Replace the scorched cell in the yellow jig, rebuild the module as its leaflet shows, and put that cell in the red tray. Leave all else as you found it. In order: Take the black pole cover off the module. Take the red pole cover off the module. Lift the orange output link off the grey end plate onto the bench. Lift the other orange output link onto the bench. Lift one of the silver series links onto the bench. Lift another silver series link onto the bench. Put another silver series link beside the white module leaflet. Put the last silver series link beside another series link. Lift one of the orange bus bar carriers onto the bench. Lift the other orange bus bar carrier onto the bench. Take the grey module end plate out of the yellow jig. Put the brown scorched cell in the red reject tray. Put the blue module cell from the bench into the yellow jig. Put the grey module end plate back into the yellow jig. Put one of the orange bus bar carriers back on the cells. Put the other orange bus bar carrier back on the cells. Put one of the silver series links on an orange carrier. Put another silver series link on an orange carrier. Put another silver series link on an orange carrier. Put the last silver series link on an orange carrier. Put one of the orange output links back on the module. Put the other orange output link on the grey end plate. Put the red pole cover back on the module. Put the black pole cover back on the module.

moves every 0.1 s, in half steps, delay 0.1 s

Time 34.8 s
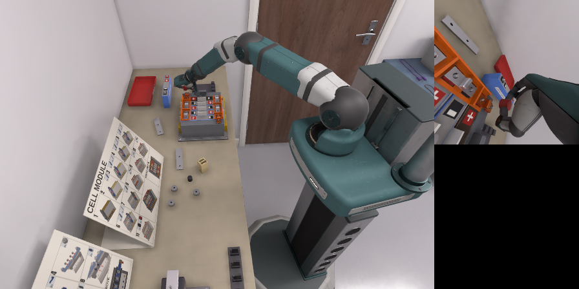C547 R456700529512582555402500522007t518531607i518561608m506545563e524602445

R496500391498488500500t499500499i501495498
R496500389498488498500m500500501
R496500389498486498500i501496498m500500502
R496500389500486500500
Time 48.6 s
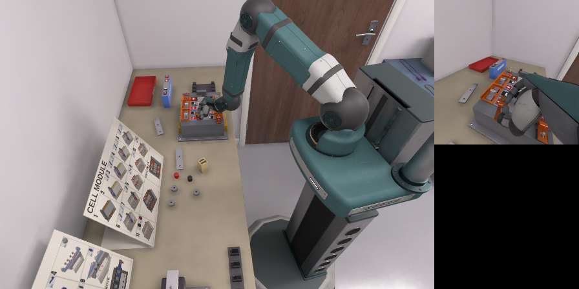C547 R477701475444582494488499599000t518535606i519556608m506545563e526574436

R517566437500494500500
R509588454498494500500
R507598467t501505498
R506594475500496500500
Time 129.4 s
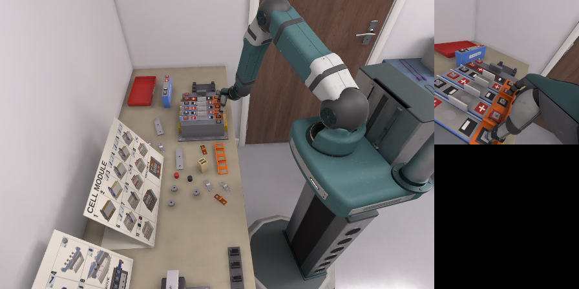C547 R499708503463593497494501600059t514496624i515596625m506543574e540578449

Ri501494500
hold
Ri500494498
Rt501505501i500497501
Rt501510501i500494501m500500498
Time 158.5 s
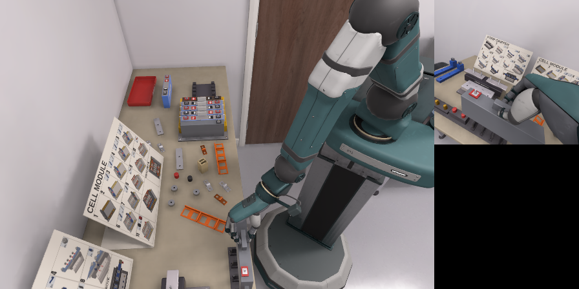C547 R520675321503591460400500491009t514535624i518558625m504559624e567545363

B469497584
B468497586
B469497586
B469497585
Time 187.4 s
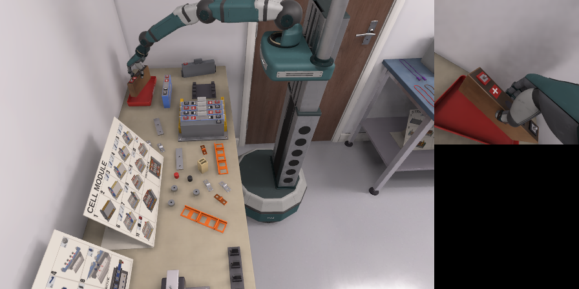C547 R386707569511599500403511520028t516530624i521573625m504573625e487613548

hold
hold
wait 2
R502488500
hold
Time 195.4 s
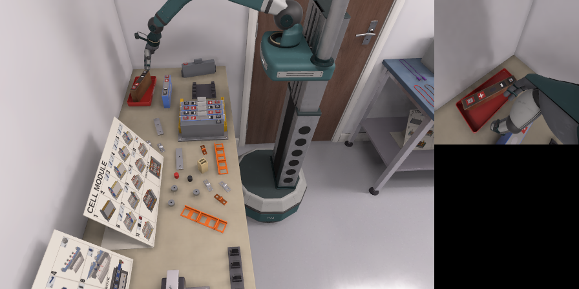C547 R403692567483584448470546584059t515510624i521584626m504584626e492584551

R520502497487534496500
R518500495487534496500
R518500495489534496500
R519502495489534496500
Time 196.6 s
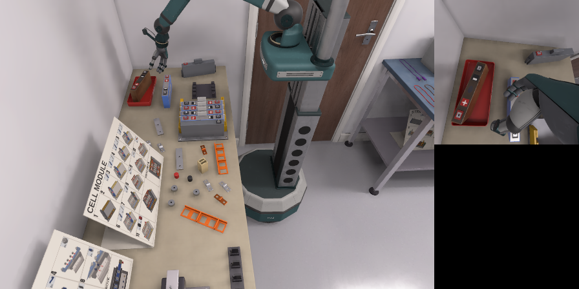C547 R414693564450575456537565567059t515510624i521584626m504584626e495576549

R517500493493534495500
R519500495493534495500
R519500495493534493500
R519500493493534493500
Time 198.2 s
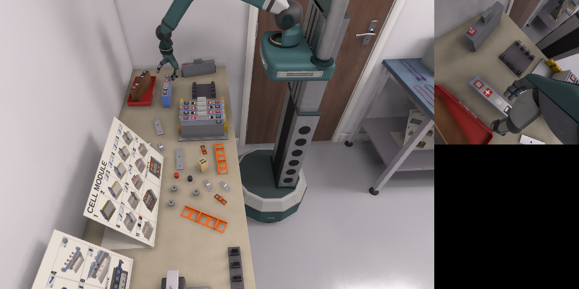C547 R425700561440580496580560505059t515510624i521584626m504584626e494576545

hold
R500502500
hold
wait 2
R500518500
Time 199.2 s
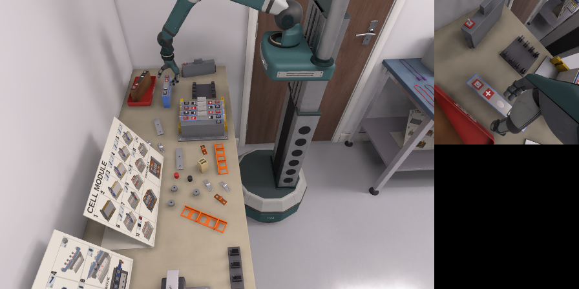C547 R426708561440580496580560505059t515509624i521584626m504584626e491582545

R502548500
R500540500
R500530500
R500522500
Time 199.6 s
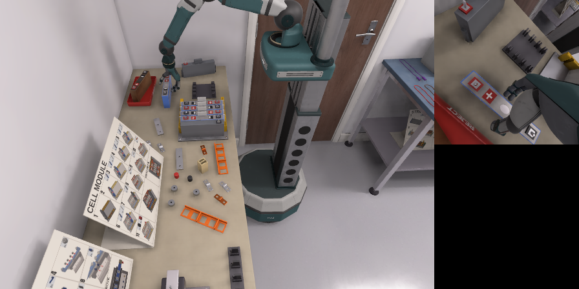C547 R426719561440580496580560505059t515509624i521584626m504584626e489591546

R502514500
hold
R500502500
hold
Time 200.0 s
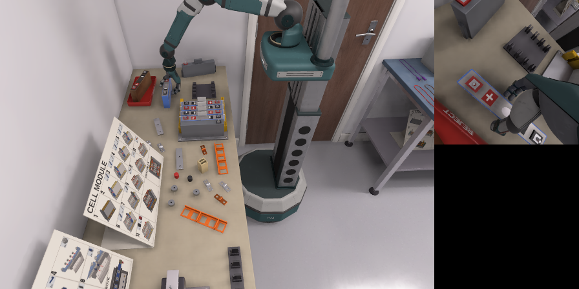C547 R426722561440580496579560505059t515509624i521584626m504584626e488593546

hold
hold
R506496501t500505500i500495500m500495500
R512494502
R514492502t500505500i500495500m500495500
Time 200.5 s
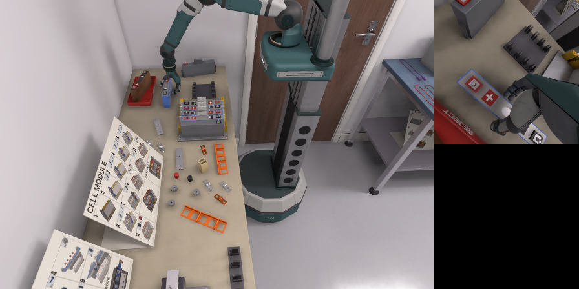C547 R426722561440580496579560505058t515510624i521583626m504583626e488593546

R516494500t501500500i500495500m500495500
R516494500t501503500i500498500m500499500
R516494502t501512499i500494499m500498499
R516494502t501522497i500489498m500495498
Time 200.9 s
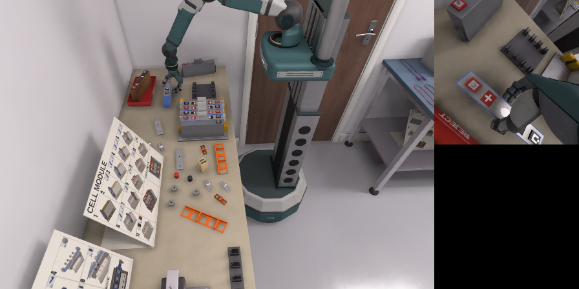C547 R429721561440580496579560505050t515511625i521576626m504577626e489590546

R516496502t502525495i500486497m500493498
R514498502t501514497i500493499m500497499
R508498501t499493502i500504501m500502502
R504498501t499490502i500504501m500503502
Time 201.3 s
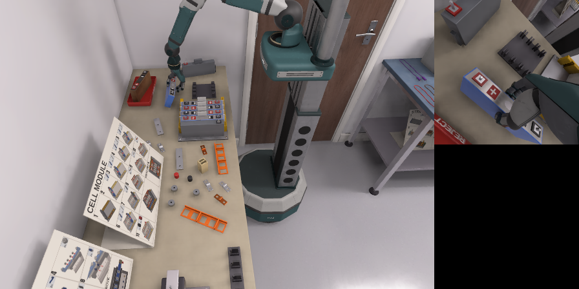C547 R432720561440580496579561505031t516526623i521572625m504572624e490588547

Rt499490501i500504500
Rt500497500
Rt500501500m500499499
Rm500498499
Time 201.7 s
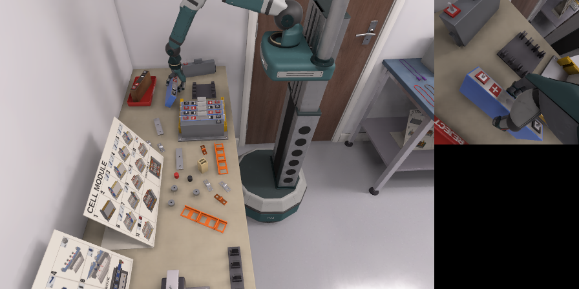C547 R433720561440580496579560505045t515517625i521577625m504577626e490587547

R500500500i499498500
Rm500497499
hold
Rt500506500i501500500m500499500
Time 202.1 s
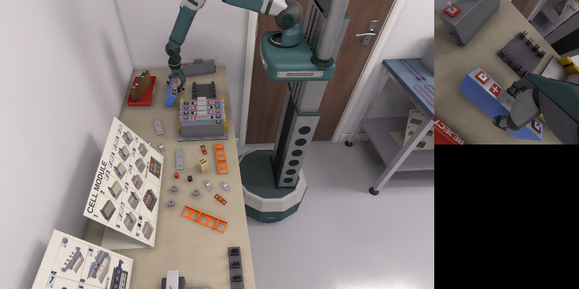C547 R433720561440580496579560505043t515519625i521576625m504576625e490587547

hold
Rt500505500m500501500
Rt500505500m500499500
Rt500505500m500499500
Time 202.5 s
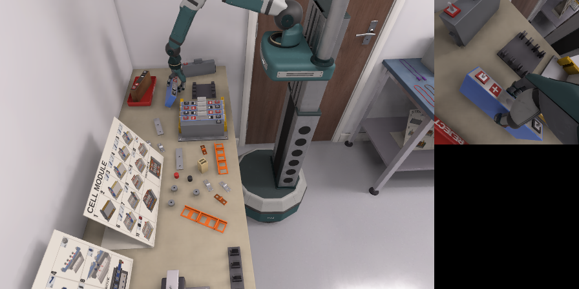C547 R433720561440580496579560505038t515524625i522577625m504577626e490587547

Rt500505500m500499500
Rt500505500
Rt500504500
Rt500504500
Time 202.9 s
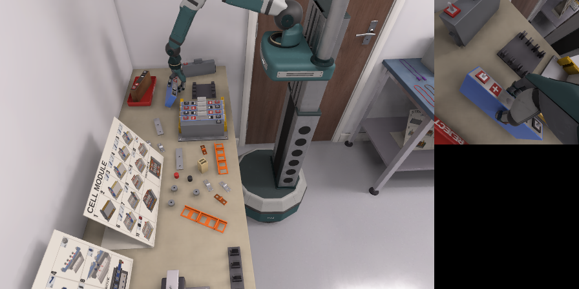C547 R433720561440580496579560505032t515530625i522577625m504577626e490587547

Rt500505498i499495499m500497499
Rt501514495i499488498m500493498
Rt502523490i499482496m500489497
Rt503524490i499481496m500489497
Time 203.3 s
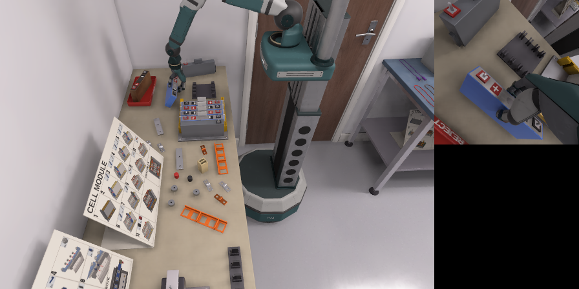C547 R433720561440580496580560505030t515533624i521577625m504577625e490587547

hold
hold
hold
Ri500481496
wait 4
R500490500
R502478500
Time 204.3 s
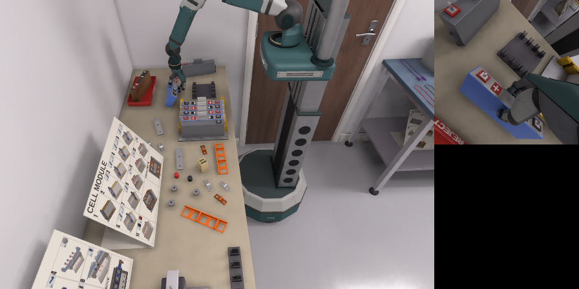C547 R433720561440580496580560505028t515534624i521576625m504577625e490587547

R504464499
R508454501
R508444501
R508446501
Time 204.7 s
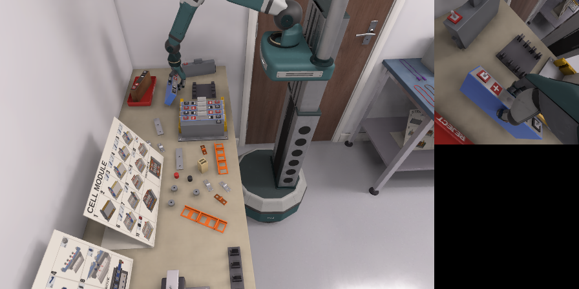C547 R434715561440580496580560505028t515534624i521577625m504577625e491582547

R504456499
R504468499t502522491
R504474499
R504482501
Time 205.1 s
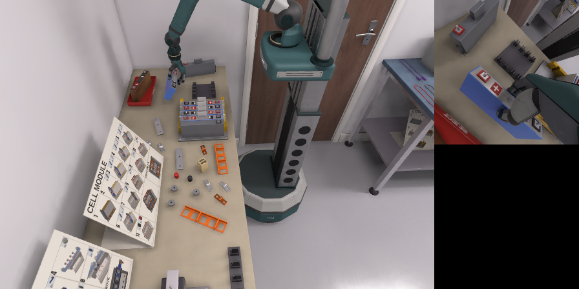C547 R434706561440580496580560505028t515534624i521577625m504577625e494576546

R502486502
hold
hold
hold
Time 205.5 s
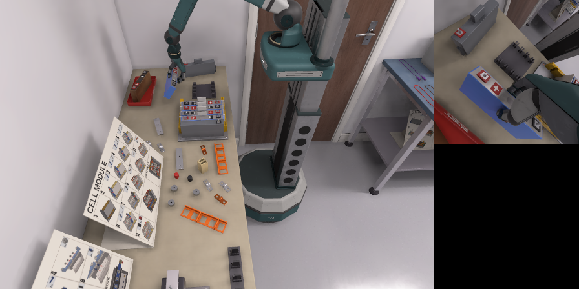C547 R434705562440580496580560505028t515534624i521577625m504577625e495574546

R504494499
hold
hold
hold
R502474500
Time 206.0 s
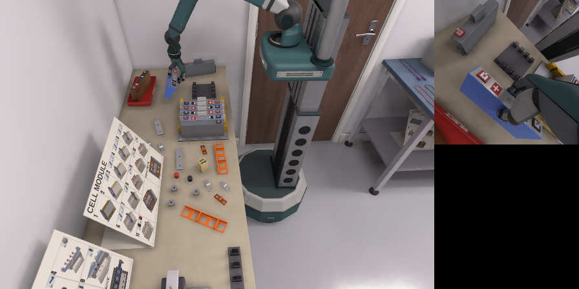C547 R435705561440580496580560505028t515534624i521577625m504577625e495574546

R502450500
R504426499
R508414497500496500500
R517422491500486502500
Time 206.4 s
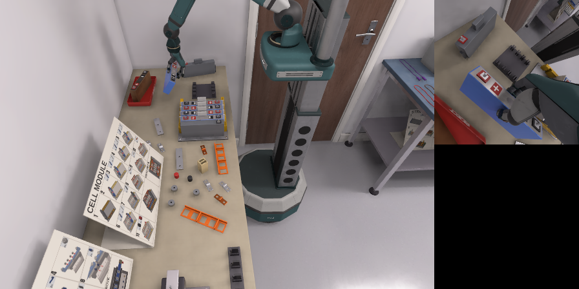C547 R435694561440580496580560505028t515534624i521577625m504577625e498568545

R528442486500474502500
R534468483500466502500
R534484481500464502500
R536494481500464502500
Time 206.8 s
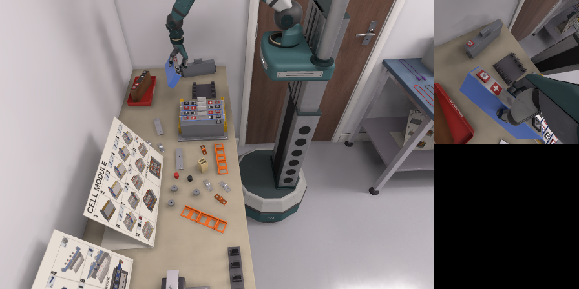C547 R440685558441579485576561521028t515534624i521577625m504577625e504558544

R536494481500464502500
R536494481500464502500t501521492
R536494483500466502500
R536494483500466502500
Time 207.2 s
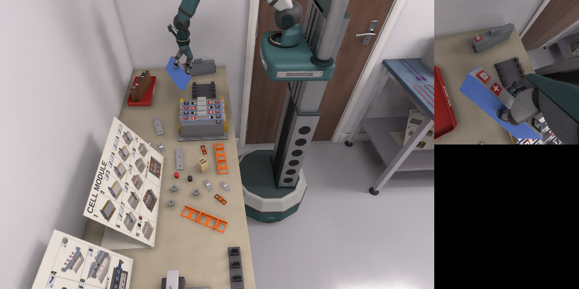C547 R447685553446579470567562541028t515534624i521577625m504577625e507554542

R536494481500464502500
R534492481502464502500
R534492481502464502500
R534492481502464502500
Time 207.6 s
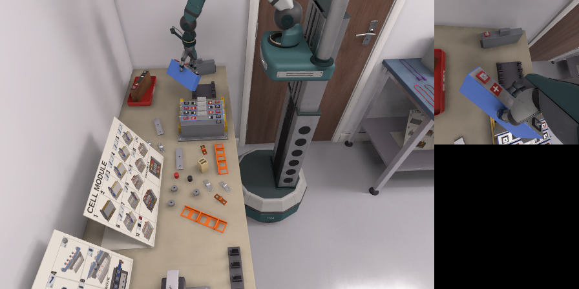C547 R455685548455578458554562557028t514534624i521576625m504577625e510551542

R534494481502464502500
R534494481502464500500
R532494481502464502500
R532494481502464502500
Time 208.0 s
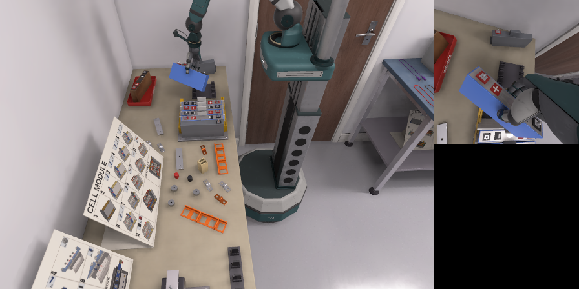C547 R463685543468579447533561572028t514534624i521576625m504577625e513548540

R531494479502466502500
R531492479502466502500
R532492481502464500500
R530494481502464502500
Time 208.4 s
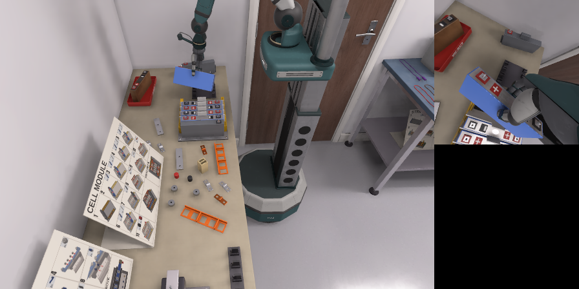C547 R469685539480579443515560578028t514534624i521576625m504577625e515546539

R530498481502464502500
R528514482502468502500
R522532485502474500500
R513546490500484500500
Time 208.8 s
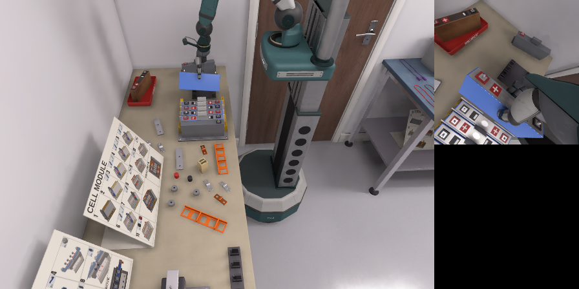C547 R475688535494580441495559581028t514534624i521576625m504577625e515546538

R504550497t504522492m500488497
R502542502
R502530502
R502518502
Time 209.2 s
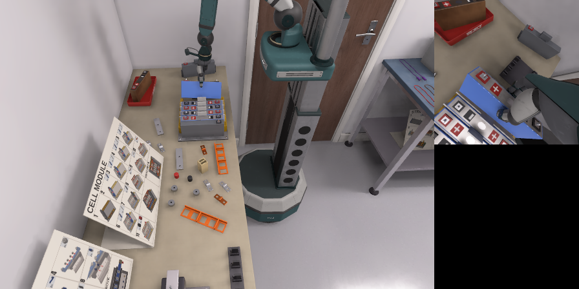C547 R476699534497581441491559581028t515533624i521576625m504577625e507554538

R502510502
hold
hold
hold
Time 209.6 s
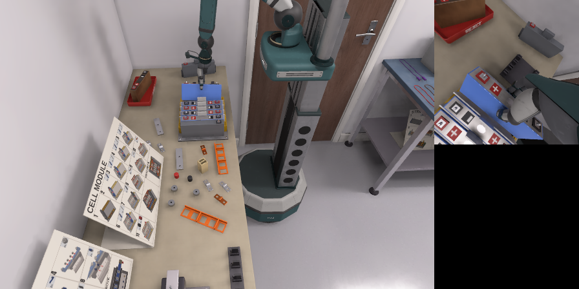C547 R476702534497581441491559581028t515533624i521576625m504577625e504557539

hold
hold
R501500496
R501504492
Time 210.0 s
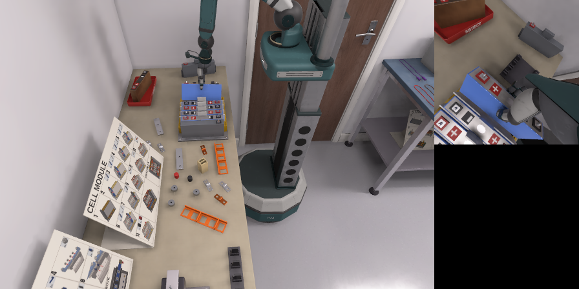C547 R476702534496581441491559581028t515533624i521576625m504577625e504557539

R501508494
R502508498
R502508500
R500508502
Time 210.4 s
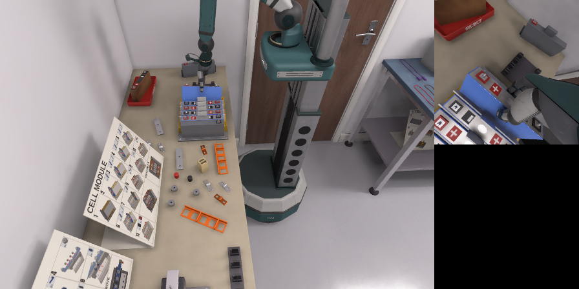C547 R476705533497581441491559580028t515533624i521576625m504577625e502559538

R502506502
R504502501
R508498501
R508498501
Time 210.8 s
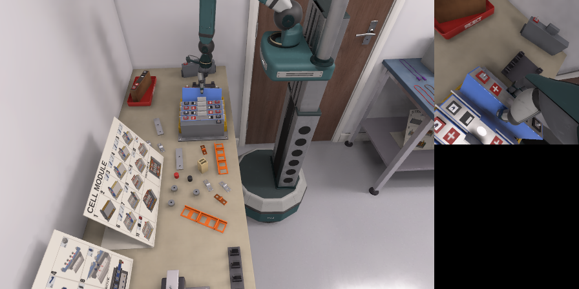C547 R477707533497581441491559581028t515533624i521576625m504577625e501561539

R504500501500500498500
R500504502499500496500
R498504502499500496500
R500504502499500496500
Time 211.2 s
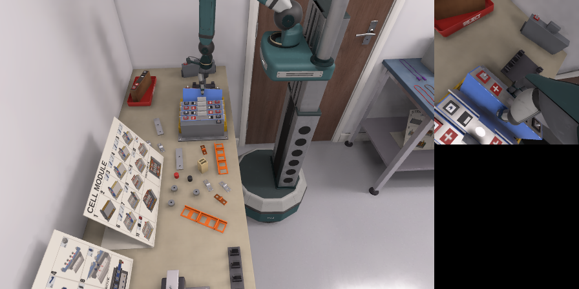C547 R477709533498581441492559580028t515533624i521576625m504577625e500563539

R500500502
R500496502500500498500
Rt501522491m501489497
hold
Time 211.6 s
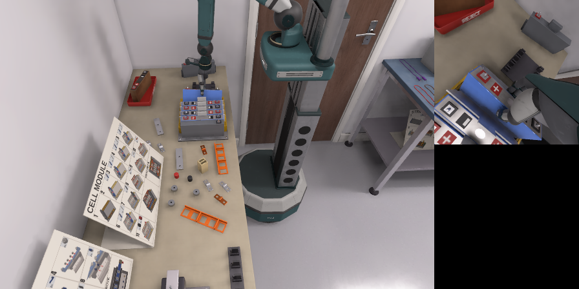C547 R477710533499580441493559580028t515533624i521576625m504577625e499564539

hold
R500500500500498498500
R498506500499498494500
R496510501499496494500
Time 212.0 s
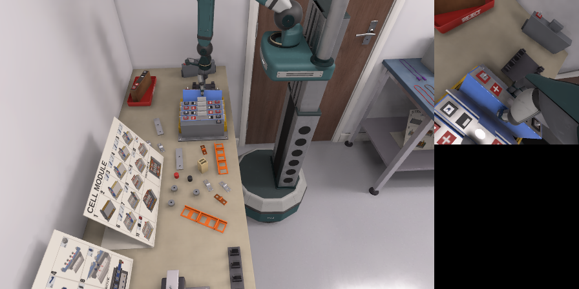C547 R477711533501580440493560580028t515533624i521576625m504577625e499564539

R496512503499496494500
R496510503
R498510502500500498500
R498508502500500498500
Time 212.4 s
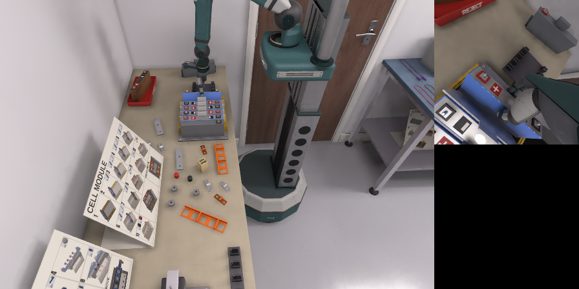C547 R476714533505580440494560580028t515533624i521576625m505577625e497568539

R500506502
hold
hold
hold
R500494502
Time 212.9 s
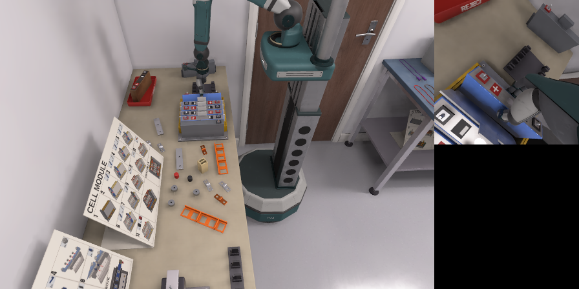C547 R476716533505580440494560580028t515533624i521576625m505577625e495570540

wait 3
R502498500t501511497i500490499m500494499
Rt500499500i500499500m500499500
R502498500t500498500i500502500m500502500
Rt500496500i500504500m500504500
Rt500488500i500505500m500505500
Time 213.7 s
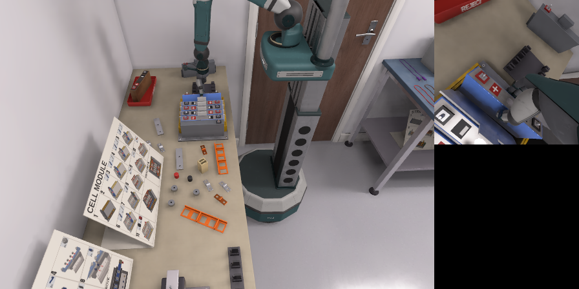C547 R476716533505580440494560580032t515531624i522578626m504578626e495571540

Rt500487500i499504500m500504500
Ri499502500m500502499
hold
Rm499499499
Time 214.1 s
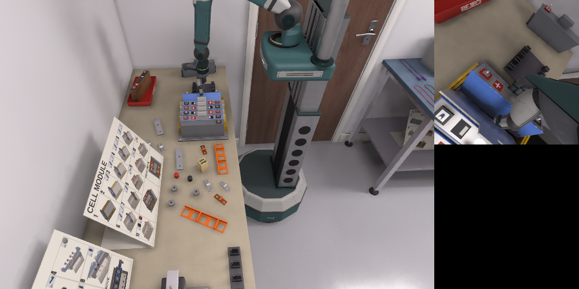C547 R476716533505580440494560580051t515519624i521585626m505586626e495571540

Ri499498500m499497500
Ri499497500
Ri500496500m500496500
hold
Ri500496499m500496499
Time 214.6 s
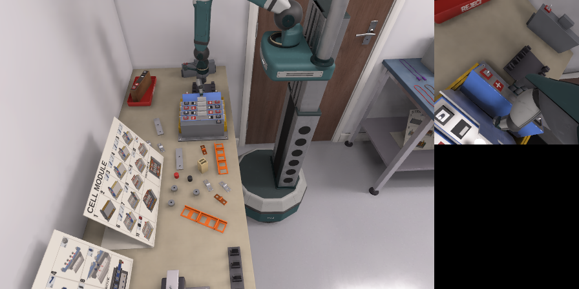C547 R476716533505580440494560580052t515518624i521585625m504585625e495571540

Rm500496499
Ri500496500
Ri500497500m500497500
R500498500
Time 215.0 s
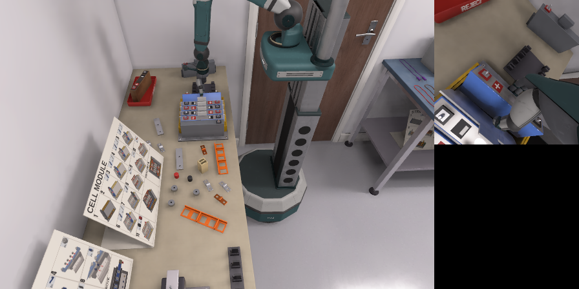C547 R476717533505580440494560580050t515518624i521583625m504583625e495571540

hold
Ri500498500
Rm500498500
hold
hold
Ri500499501
Rm500499500
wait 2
